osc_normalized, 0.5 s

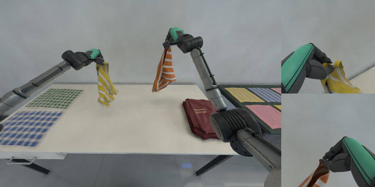R 746 -165 1336, 81 13 -57, 57 9 82, 0, tips 14 38 125, 21 51 126, 3 51 126, -13 47 121, -28 49 109. L 694 248 1229, 64 -6 -77, -77 6 -64, 0, tips 15 -40 124, 20 -54 126, 2 -49 126, -13 -47 122, -28 -49 110. Base. Head 0 37. Camera 96 0 1447, 78 0 -62, 0 -100 0

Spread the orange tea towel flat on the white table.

[0.000, 0.000, 0.000, 0.000, 0.000, 0.000, 1.00, 0.000, 0.000, 0.000, 0.000, 0.000, 0.000, 0.000, 0.000, 0.000, 0.000, 0.000, 0.000, 0.000, 0.000, 0.000, 0.000, 0.000, 0.000, 0.000, 0.000, 0.000, 1.00, 0.000, 0.000, 0.000, 0.000, 0.000, 0.000, 0.000, 0.000, 0.000, 0.000, 0.000, 0.000, 0.000, 0.000, 0.000, 0.000, 0.000, 0.000, 0.000, 0.000]
